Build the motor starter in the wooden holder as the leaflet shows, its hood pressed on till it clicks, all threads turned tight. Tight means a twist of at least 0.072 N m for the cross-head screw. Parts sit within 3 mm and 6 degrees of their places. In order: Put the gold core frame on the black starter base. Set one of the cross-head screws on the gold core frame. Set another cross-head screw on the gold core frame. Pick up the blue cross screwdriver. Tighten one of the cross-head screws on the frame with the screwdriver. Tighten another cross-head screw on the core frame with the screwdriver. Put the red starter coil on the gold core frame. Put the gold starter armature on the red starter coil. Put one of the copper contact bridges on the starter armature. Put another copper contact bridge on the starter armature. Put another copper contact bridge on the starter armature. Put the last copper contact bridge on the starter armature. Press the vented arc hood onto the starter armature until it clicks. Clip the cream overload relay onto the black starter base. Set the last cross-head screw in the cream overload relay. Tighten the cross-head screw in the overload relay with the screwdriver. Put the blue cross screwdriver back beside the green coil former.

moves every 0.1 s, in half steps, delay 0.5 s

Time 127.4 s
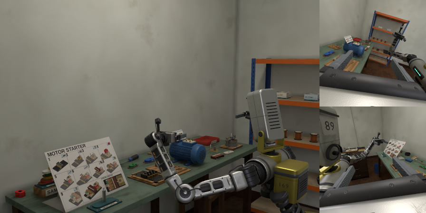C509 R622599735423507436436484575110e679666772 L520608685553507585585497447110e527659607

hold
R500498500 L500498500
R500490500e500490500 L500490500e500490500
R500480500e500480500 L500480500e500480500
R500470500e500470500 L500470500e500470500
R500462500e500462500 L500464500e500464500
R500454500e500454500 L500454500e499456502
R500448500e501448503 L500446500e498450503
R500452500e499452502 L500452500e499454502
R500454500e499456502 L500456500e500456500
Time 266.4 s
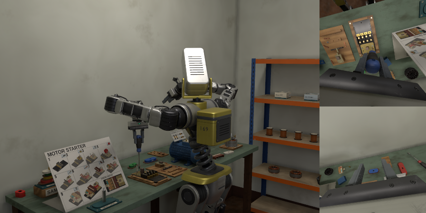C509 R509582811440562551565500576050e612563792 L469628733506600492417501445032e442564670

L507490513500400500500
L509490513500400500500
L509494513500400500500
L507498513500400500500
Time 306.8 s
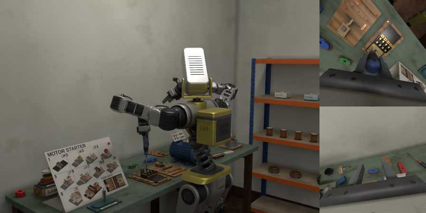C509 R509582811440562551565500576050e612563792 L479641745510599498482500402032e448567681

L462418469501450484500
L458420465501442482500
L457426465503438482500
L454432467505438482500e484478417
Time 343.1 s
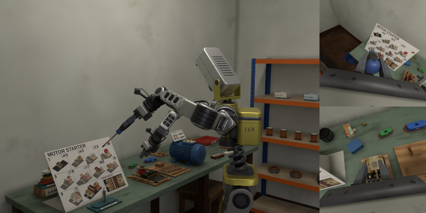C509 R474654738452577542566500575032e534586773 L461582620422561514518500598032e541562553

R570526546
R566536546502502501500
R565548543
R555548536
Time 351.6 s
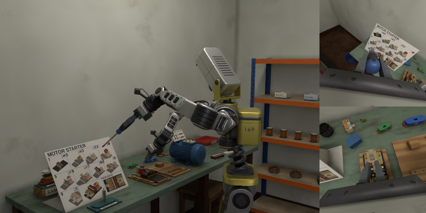C509 R483656741451576541564500577017e537587777 L461582620422561514518500598032e541562553

R540518601
R539524598
R538530597
R538536597
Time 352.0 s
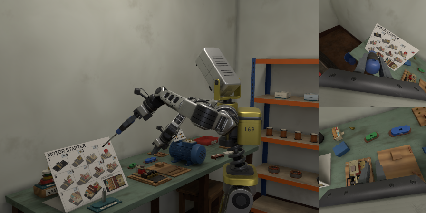C509 R491655760450576541564500577021e556583792 L461582620422561514518500598032e541562553

R537540594500498500500
R531534575
R523524555
R512514532
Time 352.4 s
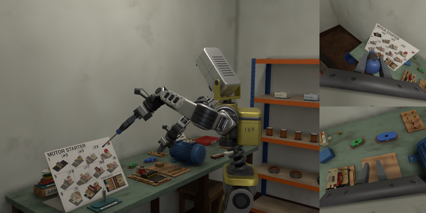C509 R500661784450576541563500577021e576584800 L461582620422561514518500598032e541562553

R506508516
hold
hold
hold
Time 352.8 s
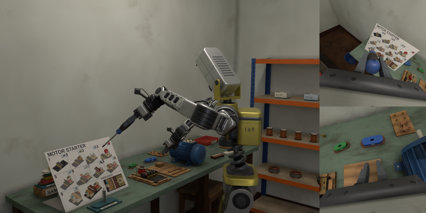C509 R506667798450576540563500578021e588585801 L461582620422561514518500598032e541562553

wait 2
R496516502
R494534505
R493546507
R492548509501500498500
R491544506
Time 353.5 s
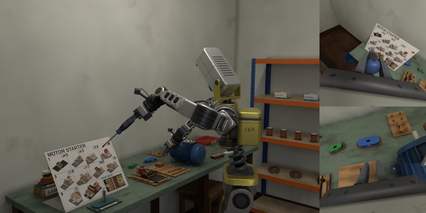C509 R506668799450576540563500578021e589585801 L461582620422561514518500598032e541562553

R492534504
R495522504
R498514503e501514498
R500508500e503508499
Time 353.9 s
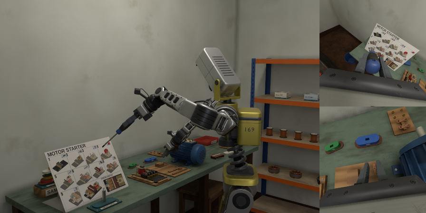C509 R505676801450577541563500578021e583588801 L461582620422561514518500598032e541562553

Re503504499
hold
hold
hold
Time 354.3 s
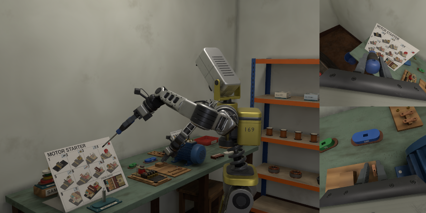C509 R503682802450577541563499578021e580591800 L461582620422561514518500598032e541562553

R500500500500500500479
hold
hold
hold
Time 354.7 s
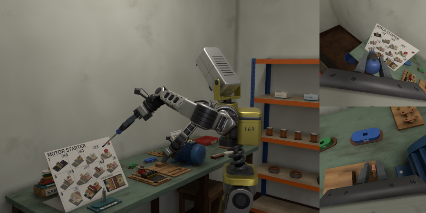C509 R503682802450577541563499578021e580591800 L461582620422561514518500598032e541562553

hold
hold
R500486500
R499470497
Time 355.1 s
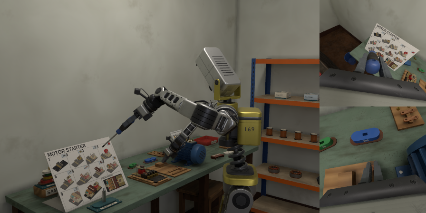C509 R503682802450577541563499578008e580591800 L461582620422561514518500598032e541562553

R494456481
R487450459
R480452435
R475460417498502499500e459496493
R472468407e439498487
R471474405500502500500
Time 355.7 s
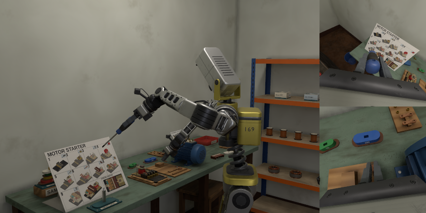C509 R503677800450577541563499578008e582589800 L461582620422561514518500598032e541562553

R472482403
R472488400500502500500
R472494400e416516459
R472502400e415516451
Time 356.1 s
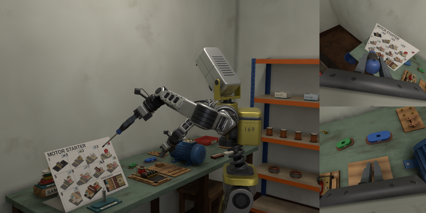C509 R497667781451577541563500577008e574588799 L461582620422561514518500598032e541562553

R470510403499502502500e420522444
R473516406e426526439
R478518424e443524446
R484518445e460522455
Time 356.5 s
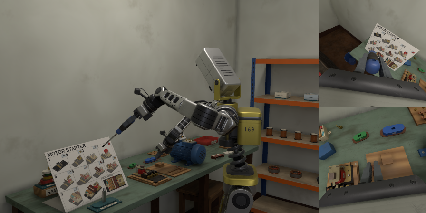C509 R491665760451577541564500577008e558591792 L461582620422561514518500598032e541562553

R490512469e479516474
R496506485
R499502494
R499500497500500500500
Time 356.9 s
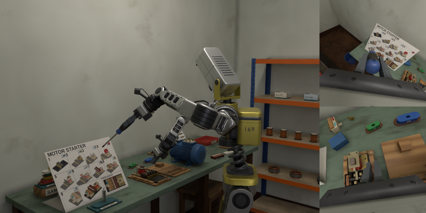C509 R486668744451577542565500576008e542596780 L461582620422561514518500598032e541562553

R500500500
hold
hold
hold
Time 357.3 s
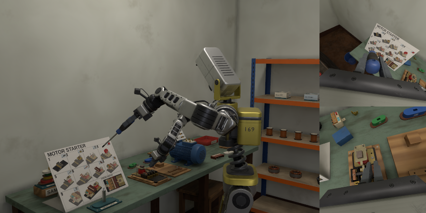C509 R485669739451577541565500576008e540598777 L461582621422561514518500598032e541562553

R499502502
R497504501
R497506501
R500508500
R500512500
R500514500
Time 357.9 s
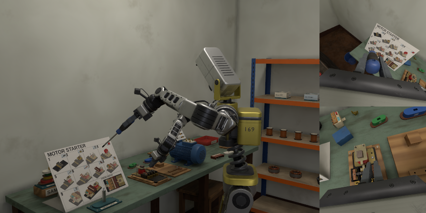C509 R485670739451577542565500576008e540598777 L461582620422561514518500598032e541562553

R500516500
R502514501
R500508500
hold
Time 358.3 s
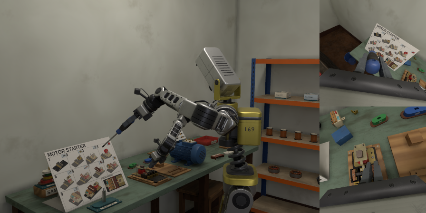C509 R485671739451577542565500576008e539599776 L461582620422561514518500598032e541562553

R500500500
hold
R500500500500502500510
R500500500500502500506
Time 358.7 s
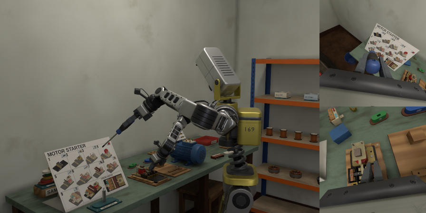C509 R485674739451577542565500576008e539601776 L461582620422561514518500598032e541562553

hold
hold
R500498500
R502486497
R506468495
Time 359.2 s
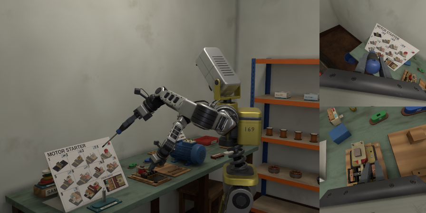C509 R485674739452577542566500575018e539601775 L461582620422561514518500598032e541562553

R510452492
R511444491
R508448491
R507460493e497474505
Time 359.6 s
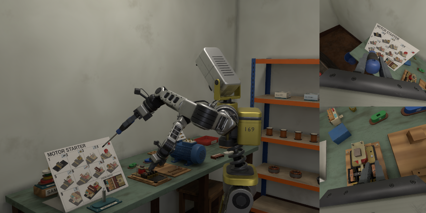C509 R485672739452577542566500575014e539601776 L461582620422561514518500598032e541562553

R504478498e498482503
hold
hold
hold
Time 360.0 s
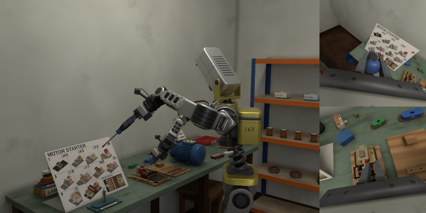C509 R487661737451577542566500575014e540596777 L461582620422561514518500598032e541562553

R518496513493500493503
R541492529487502484509
R564490542480504479500
R576494548477506474511
R580498553475506473500
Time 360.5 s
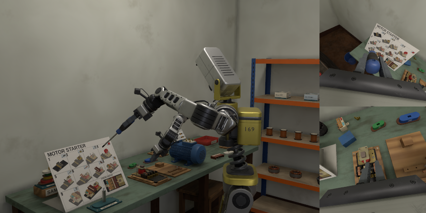C509 R488660737452577542566500575014e539594778 L461582620422561514518500598032e541562553

R580506553475506473511
R581516551475506473500
R579526550475506473500
R578532549474506475500
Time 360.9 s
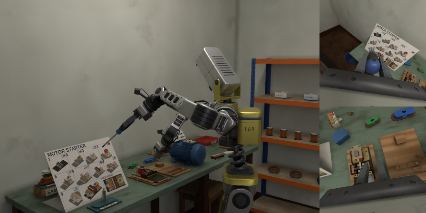C509 R500658745464588532568500574034e552590789 L461582620422561514518500598032e541562553

R575536547475506476500
R559534538479504481500
R542526527486504485503
R526516515491502492500
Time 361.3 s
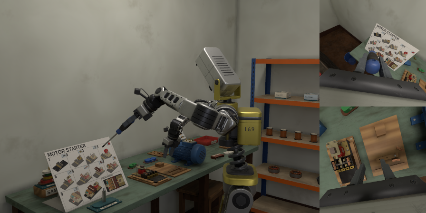C509 R517661756484597516571500571045e572588798 L461582620422561514518500598032e541562553

R513508509
hold
R502500501501500498500
hold
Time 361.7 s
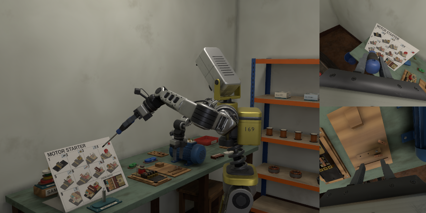C509 R528667763497600502573501568045e586586801 L461582620422561514518500598032e541562553

hold
hold
R498516499
R500536500
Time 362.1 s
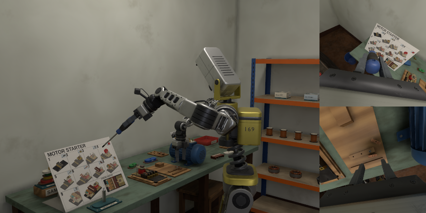C509 R531669765500600499573500568048e588586801 L461582620422561514518500598032e541562553

R503550499500502500500
R501552498502502501500
R500544500e478508497
R500534500
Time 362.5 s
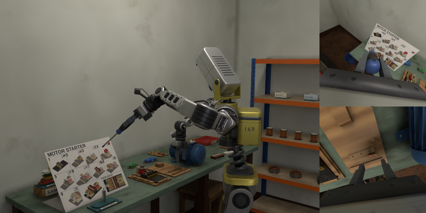C509 R531669765500600500573500568048e587587801 L461582620422561514518500598032e541562553

R497524501
R500516500
R500508500
hold
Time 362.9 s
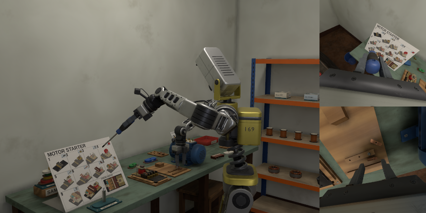C509 R531680765500600500574500567048e583589800 L461582620422561514518500598032e541562553

hold
hold
hold
R500500500500500500460
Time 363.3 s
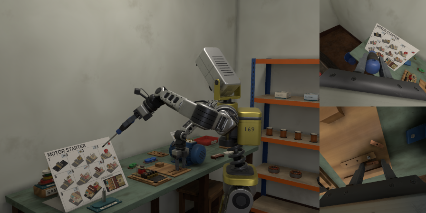C509 R531684765500600500574500567048e581590800 L461582620422561514518500598032e541562553

R500500500500500500460
R500500500500500500464
hold
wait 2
R500486500
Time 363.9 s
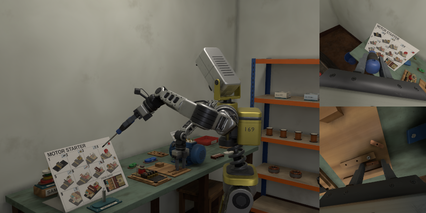C509 R531684765500600500574500567033e581590800 L461582620422561514518500598032e541562553

R498468499500502500500
R489448492500510500500
R475434483500520500500
R460428470500532500500
R447430461500542500500
R437444454498552499500
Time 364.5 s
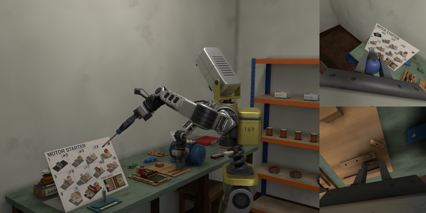C509 R531681765500600500574500567033e582589800 L461582620422561514518500598032e541562553

R429458448498558499500
R427470444500560500500e413496471
R425480443500562500500e411500463
R424488445500562500500e418508457
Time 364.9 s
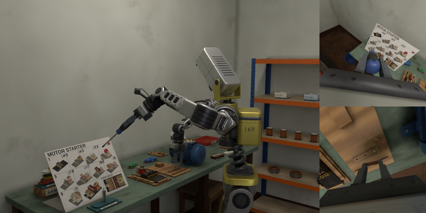C509 R523666759499600500587500549033e578587800 L461582620422561514518500598032e541562553

R424496445500562500500e419512451
R426506446502562501500e424514448
R428516445502560501500e429518444
R430532449499558502500e438522442
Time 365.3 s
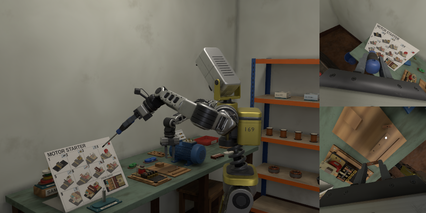C509 R510660749500600500599500514033e561587794 L461583620422561514518500598032e541562553

R437546454499552502500
R452548464501540503500
R467544474501526503500e485556463
R482528487499516502500e500558478
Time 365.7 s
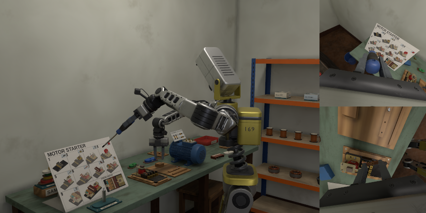C509 R492660736501600500593500463033e544590783 L461582620422561514518500598032e541562553

R494516498500508500500e505540489
R497504501e502514497
R500502500500500500500e499506497
R500500500
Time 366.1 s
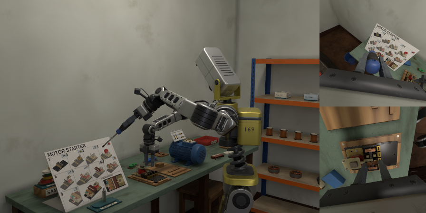C509 R482669729500600500579500439033e536598772 L461582620422561514518500598032e541562553

hold
hold
R501502498501500498500
R499502497
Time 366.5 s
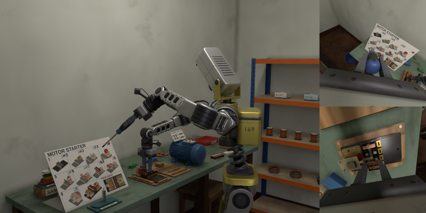C509 R480672727500600500575500434033e537603771 L461582620422561514518500598032e541562553

R498504499503498499500
R500506500
R500510500
R500514500
R500514500
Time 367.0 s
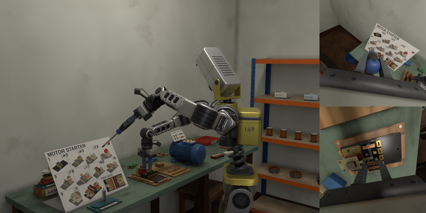C509 R480672727501600500575500434033e536604770 L461582620422561514518500598032e541562553

R500514500
hold
hold
R500500500
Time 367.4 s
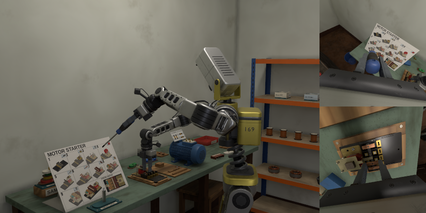C509 R480674727501600501576500435033e536604770 L461582620422561514518500598032e541562553

hold
R500500500500500500510
R500500500501500498506
R500498500
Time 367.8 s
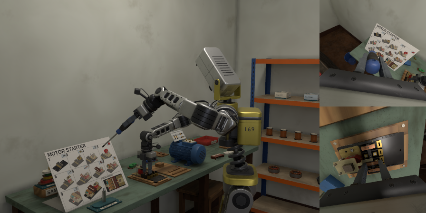C509 R480676727500600501576500435033e536605769 L461582620422561514518500598032e541562553

R500484500500500500500
R500468500
R500450500e503490509
R501442498e504496508
R500446500e504500505
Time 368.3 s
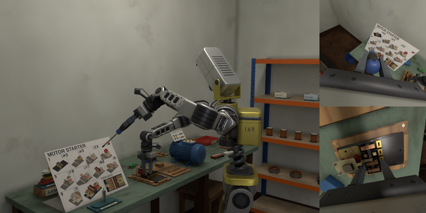C509 R480676727501600502576500435039e536605769 L461582620422561514518500598032e541562553

R498458499e502500501
R498478499
hold
R500500500
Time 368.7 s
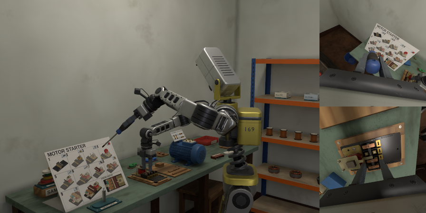C509 R480668727501600501576500435039e536603771 L461582620422561514518500598032e541562553

hold
R503498502500498500500
R518494520500490500500
R536488542499482502500
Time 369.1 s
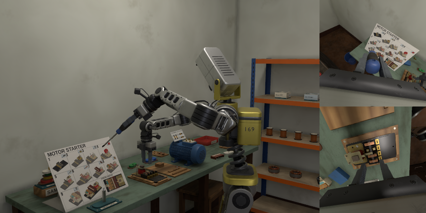C509 R480661727501600501576500435039e536603771 L461582620422561514518500598032e541562553

R554482562499472502500
R567482576500466500504
R572486582498462499500
R574494583498462499504
R571502583500462500500
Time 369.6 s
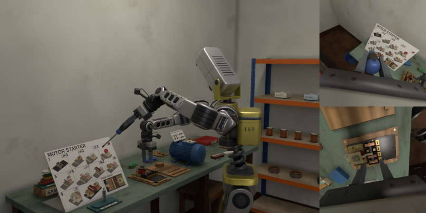C509 R484659731500600501580501440039e540602776 L461582620422561514518500598032e541562553

R569510582500462500500
R571522581499464497500
R571530581499464497500
R569538580500464500500
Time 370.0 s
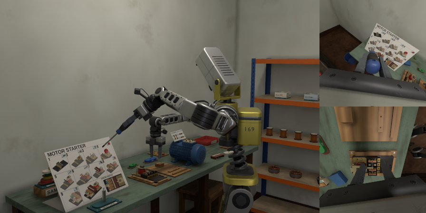C509 R498657748499600501593501464044e557598790 L461582620422561514518500598032e541562553

R565540574500466500503
R554536559500472500500
R540526545500478500500
R522516528500486500500
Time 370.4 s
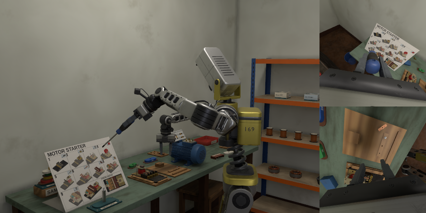C509 R512660763500600500599500487044e576594799 L461582620422561514518500598032e541562553

R511508512
hold
hold
R500500500
